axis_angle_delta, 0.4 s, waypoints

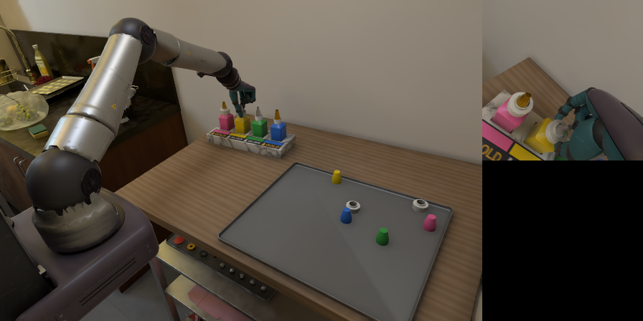R 772 204 120, -1 -2 -100, 99 15 -1, 15, tips 6 25 124, 24 65 126, 6 45 69, -10 42 62, -22 41 56. Base. Camera -98 -552 627, 63 57 -53, 62 -78 -11

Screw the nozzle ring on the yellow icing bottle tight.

position: 0.0 0.0 0.0; gripper: 0.2; thumb: 1.2 0.5 -0.1; index: -0.8 -0.5 -0.2; middle: 0.0 0.0 0.0; ring: 0.0 0.0 0.0; little: 0.0 0.0 0.0
base: 0.0 0.0 0.0
